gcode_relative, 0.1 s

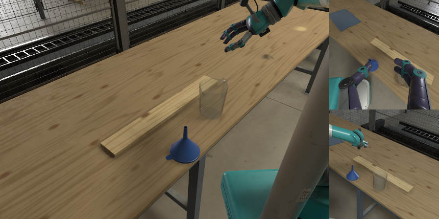R 431 156 396, 13 76 -64, 99 -9 9, 45, tips 0 -32 122, 10 27 123, -10 27 123. Camera -286 363 709, 79 -1 -61, -4 -100 -2

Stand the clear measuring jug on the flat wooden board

G91 G1 X12.3 Y-7.1 Z-12.4 A-0.8 B1.9 C-5.7 S33.8
M100 (thumb) 0.0 5.0 -1.4
M100 (index) 0.0 -5.9 -1.1
M100 (middle) 0.0 -5.9 -1.1
